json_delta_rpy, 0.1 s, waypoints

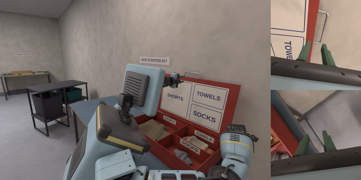R 687 -234 1015, 34 0 -94, 1 -100 1, 36. L 663 290 1367, 96 29 3, -1 -7 100, 31. Base. Camera -3 -650 1561, 27 93 -26, 96 -27 1

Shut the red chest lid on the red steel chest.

{"right": {"position": {"x": 0.0, "y": 0.2, "z": 0.1}}, "left": {"position": {"x": 46.6, "y": 18.0, "z": 20.0}, "rotation": {"roll": 0.3, "pitch": 0.3, "yaw": -0.3}, "grip": 0.25}, "base": {"forward": -0.1, "left": -0.1, "turn_left": 0.0}}
